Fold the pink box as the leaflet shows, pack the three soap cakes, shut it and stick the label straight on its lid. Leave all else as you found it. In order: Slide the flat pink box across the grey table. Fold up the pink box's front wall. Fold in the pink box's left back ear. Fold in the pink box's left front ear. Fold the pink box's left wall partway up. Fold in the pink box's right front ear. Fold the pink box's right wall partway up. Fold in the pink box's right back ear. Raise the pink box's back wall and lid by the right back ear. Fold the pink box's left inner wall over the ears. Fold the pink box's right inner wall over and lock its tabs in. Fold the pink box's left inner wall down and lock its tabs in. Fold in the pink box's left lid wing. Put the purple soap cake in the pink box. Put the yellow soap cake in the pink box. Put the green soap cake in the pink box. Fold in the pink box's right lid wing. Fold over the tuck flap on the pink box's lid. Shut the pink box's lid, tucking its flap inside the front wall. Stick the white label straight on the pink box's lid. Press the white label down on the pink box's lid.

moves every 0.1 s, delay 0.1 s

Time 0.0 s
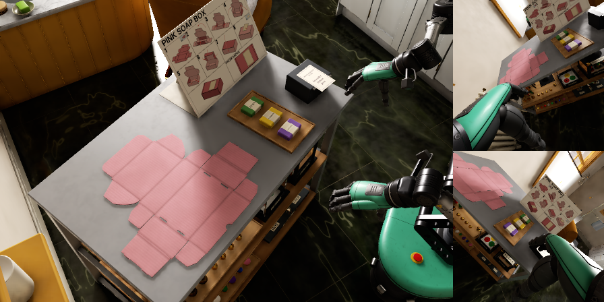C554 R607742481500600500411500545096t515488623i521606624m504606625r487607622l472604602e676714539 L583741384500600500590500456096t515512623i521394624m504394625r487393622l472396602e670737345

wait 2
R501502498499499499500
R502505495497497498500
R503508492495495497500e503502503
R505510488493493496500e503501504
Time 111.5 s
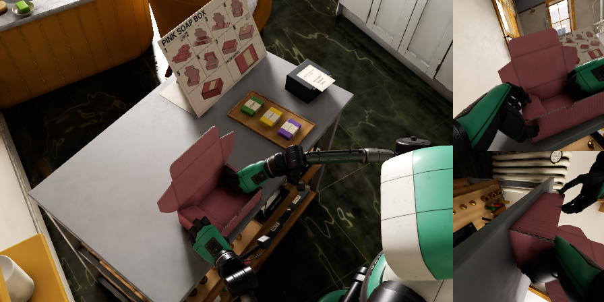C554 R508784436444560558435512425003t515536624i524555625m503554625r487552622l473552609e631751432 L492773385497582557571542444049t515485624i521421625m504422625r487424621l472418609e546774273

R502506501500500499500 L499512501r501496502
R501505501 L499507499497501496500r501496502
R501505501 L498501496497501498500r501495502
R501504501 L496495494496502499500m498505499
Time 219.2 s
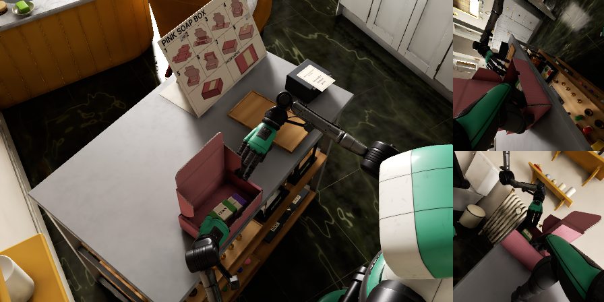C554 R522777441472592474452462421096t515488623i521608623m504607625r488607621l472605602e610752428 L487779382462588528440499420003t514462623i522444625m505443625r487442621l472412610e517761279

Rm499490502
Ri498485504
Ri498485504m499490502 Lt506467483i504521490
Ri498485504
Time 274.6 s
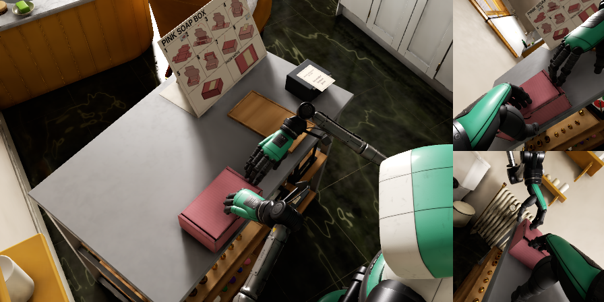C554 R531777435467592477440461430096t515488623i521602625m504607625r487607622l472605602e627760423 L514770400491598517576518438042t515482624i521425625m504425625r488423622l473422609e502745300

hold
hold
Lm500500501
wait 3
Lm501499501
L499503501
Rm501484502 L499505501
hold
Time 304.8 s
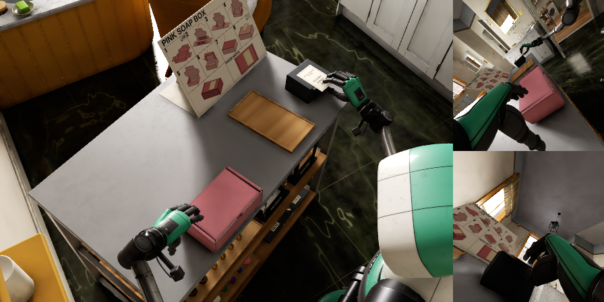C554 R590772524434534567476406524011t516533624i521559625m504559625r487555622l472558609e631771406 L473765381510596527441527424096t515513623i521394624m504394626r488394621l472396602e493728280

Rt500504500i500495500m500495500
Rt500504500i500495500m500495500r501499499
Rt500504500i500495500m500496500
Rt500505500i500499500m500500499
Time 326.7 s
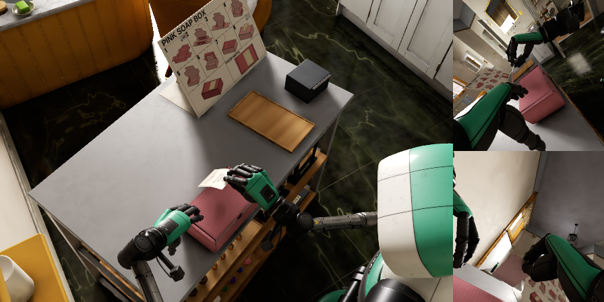C554 R504748412429537559471407524000t515540624i521551625m504552626r488551621l472549609e626774398 L473765381510596527441527424096t515513623i521394624m504394626r488394621l472396602e493728280

hold
hold
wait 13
Rt501507498m500498499
hold
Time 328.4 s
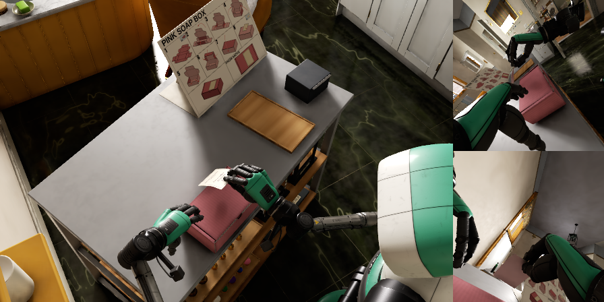C554 R504748412429537559471407524000t515540623i521551625m504551625r488551621l472549609e626774398 L473765381510596527441527424096t515513623i521394624m504394626r488394621l472396602e493728280

hold
hold
hold
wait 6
R502503498
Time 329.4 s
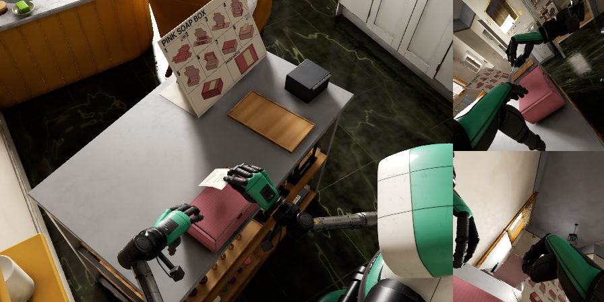C554 R504748412429537559471407524000t515540624i521551625m504552625r488551621l472549609e626774398 L473765381510596527441527424096t515513623i521394624m504394626r488394621l472396602e493728280

R503506496501499500500
R504509495
R505511495500499500500
R505512495
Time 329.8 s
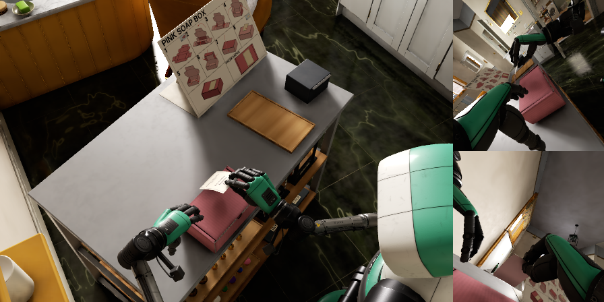C554 R505751410428537559471407523000t515540624i521551625m504552625r488551621l472549609e628774398 L473765381510596527441527424096t515513623i521394624m504394626r488394621l472396602e493728280

R503511496500499500500
R502509498
R501509499
R502510498499500499500
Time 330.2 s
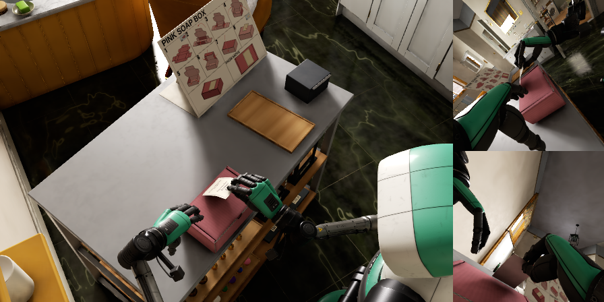C554 R506756409427537558471407523000t515540624i521551625m504552625r488551621l472549609e630774398 L473765381510596527441527424096t515513623i521394624m504394626r488394621l472396602e493728280

R504511497498500498500
R505512496498500498500
R505512496498500498500
R505513496498500497500
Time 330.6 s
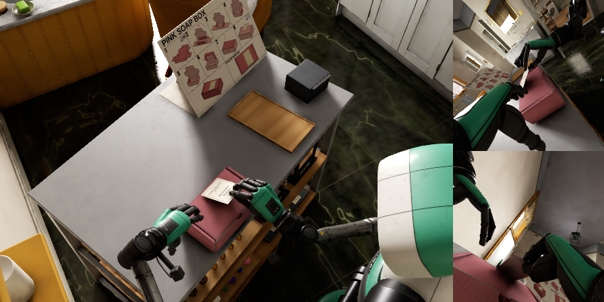C554 R508762407428541557468409525000t515540624i521551625m504552625r488551621l472549609e633774396 L473765381510596527441527424096t515513623i521394624m504394626r488394621l472396602e493728280

R505512496498500497500
R503510497497500497500
R502508498497500497500
R501504499
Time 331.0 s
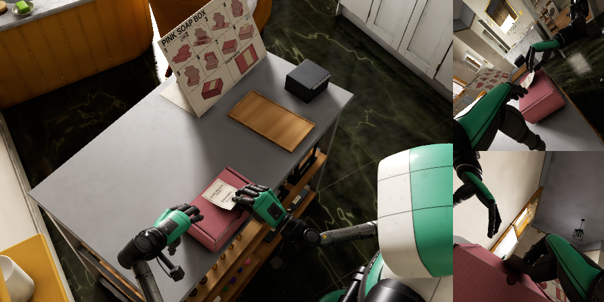C554 R509766406430546555464411529000t515540624i521551625m504552625r488551621l472549609e634774395 L473765381510596527441527424096t515513623i521394624m504394626r488394621l472396602e493728280

R501501500500500499500
hold
hold
hold
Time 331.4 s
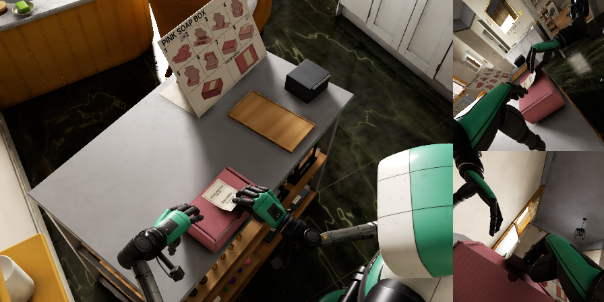C554 R510767406431547555463411529000t515540624i521551625m504552625r488551621l472549609e635774395 L473765381510596527441527424096t515513623i521394624m504394626r488394621l472396602e493728280

hold
hold
hold
Rt502507498i499493497m500497499
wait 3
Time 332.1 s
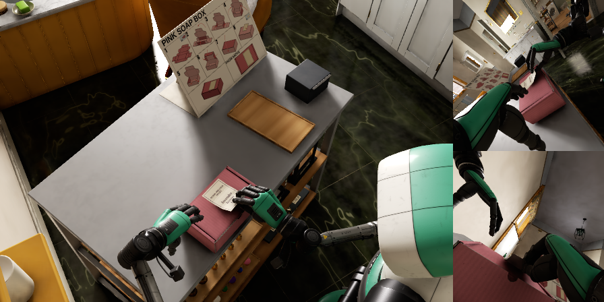C554 R510767406431547555463411529000t516540624i521551625m504552625r488551621l472549609e635774395 L473765381510596527441527424096t515513623i521394624m504394626r488394621l472396602e493728280

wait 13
Rt500507498
hold
hold
hold
hold
hold
hold
hold
hold
hold
hold
L506502513
L513505526
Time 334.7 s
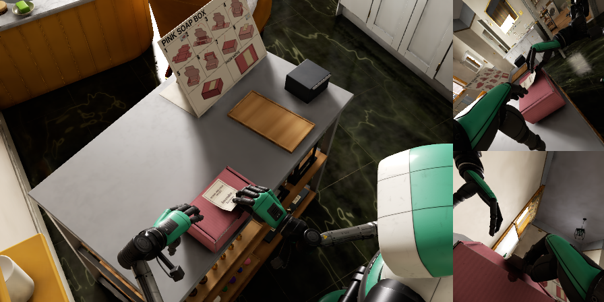C554 R510767406431546555463411529000t515540624i521551625m504552625r488551621l472549609e635774395 L474766382510596527441527424096t515513623i521394624m504394626r488394621l472396602e493729281

L518509537
L518512539
L513515531
L507517519
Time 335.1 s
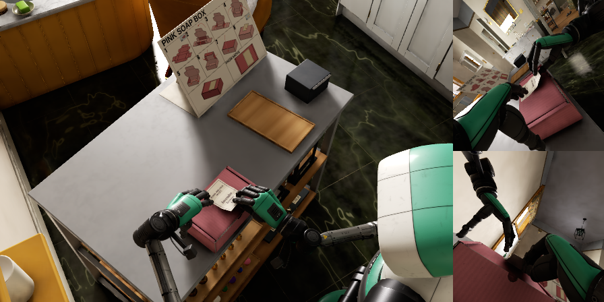C554 R510767406431547555463411529000t515540624i521551625m504552625r488551621l472549609e635774395 L481771398510596526441527424096t515513623i521394624m504394626r488394621l472396602e495732293

L503515508
L501511502e501501501
hold
hold
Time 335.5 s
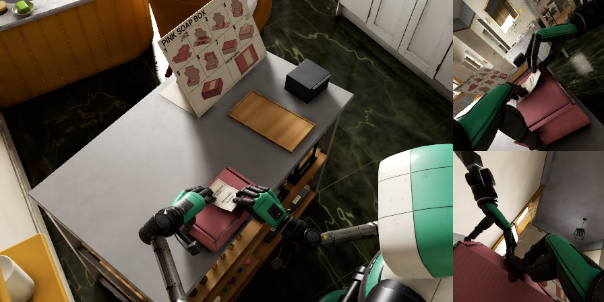C554 R510767406431546555463411529000t515540624i521551625m504552625r488551621l472549609e635774395 L481774400510595528441528424096t515513623i521393624m504392625r488394621l472396602e495733295

L500506500
hold
Li499501501m499503501
L501505500
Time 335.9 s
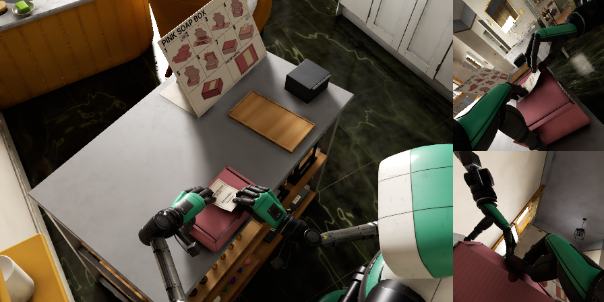C554 R510767406431546555463411529000t515540624i521551625m504552625r488551621l472549609e635774395 L481774400511595529442529424096t515513623i521393624m504392625r488394621l472396602e495733295

Lm499504501
Li500501500
L500506500
L500507500
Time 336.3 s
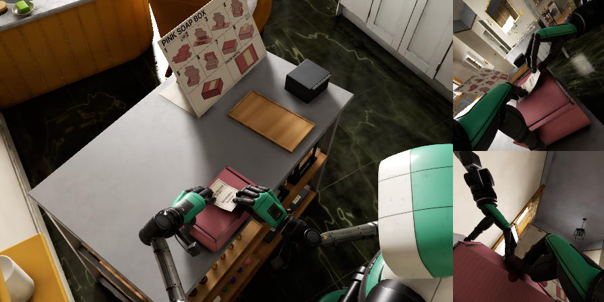C554 R510767406431546555463411529000t515540624i521551625m504552625r488551621l472549609e635774395 L482774400511595529442529424096t515513623i520396625m504393625r488394621l472396602e495733295

L500508499m500504502
hold
L500509499
Li501499500
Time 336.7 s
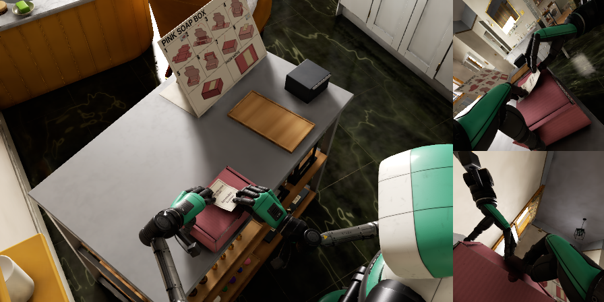C554 R510767406431546555463411529000t515540624i521551625m504552625r488551621l472549609e635774395 L482774400511595530442530425096t515513623i520396625m504393625r488394621l472396602e495733295

Li501498499
L500509500
L500509500m500505502
hold
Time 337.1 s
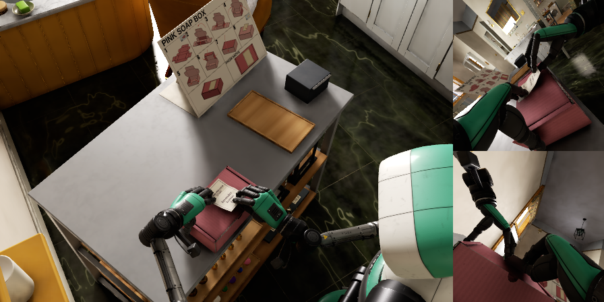C554 R510767406431546555463411529000t515540624i521551625m504552625r488551621l472549609e635774395 L482775400511595530442531425096t515513623i521395624m504392625r488394621l472396602e495734295

hold
Lm499506502
hold
Li501498499
hold
Rt501506498i500496498 Lm499506502
R500499501t500502499i500499499m500499499 Li501497499m499507502
R499498501t500499500i500501500m500501500r500501500
R499498501t500498500i500501500m500502500r500502500l500502500
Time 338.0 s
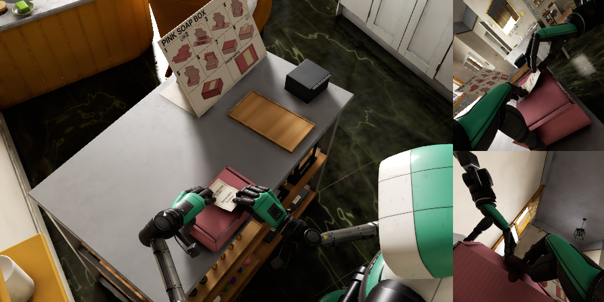C554 R510766406431546555463411529000t515539624i521551625m504552625r488551621l472549609e634774395 L482775400511595530442531425096t515513623i521394624m504393625r488394621l472396602e496734295

R499498501t500498500i500502500m500502500r500503500l500503500
R499498501t500497500i500503500m500503500r500503500l500504500 L500510500
R499498501t500494500i500507500m500507500r500507500l500506500
R499498501t500488500i500512501m500512500r500508500l500517500 Li500499500m499508503
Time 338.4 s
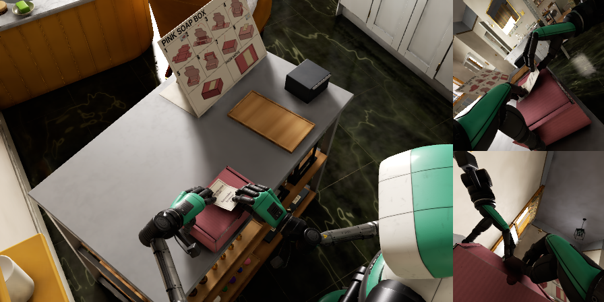C554 R509766406431546555464411529002t515536624i521553625m504554625r488554621l472552609e634774395 L482775400511595530442531425096t515513623i521393624m504393625r488394621l472396602e496734295

R500498501t500481499i500516500m500513499r500513500l500516500
R500498501t500482499i500513500m500512500l500512500
R500498501t500487498r500511500l501509500
R500498500t500493499 Li500501500m498509502
